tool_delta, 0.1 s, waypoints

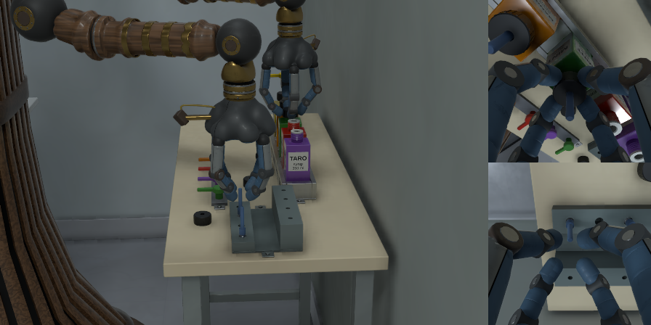R -13 531 1337, 0 100 0, 68 0 73, 30, tips 0 -24 179, 25 0 179, 0 25 179, -25 0 179. L 105 500 1782, 0 100 0, 99 0 11, 31, tips 0 26 178, 26 0 179, 1 -25 178, -25 0 179. Base. Camera 656, 0 34 94, 100 1 0

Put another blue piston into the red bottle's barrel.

R499500501498501499501t500499499i501500500m500501500r499500500 L500500496500500500502t500501500i501500500m500499500r499500500 B500500500
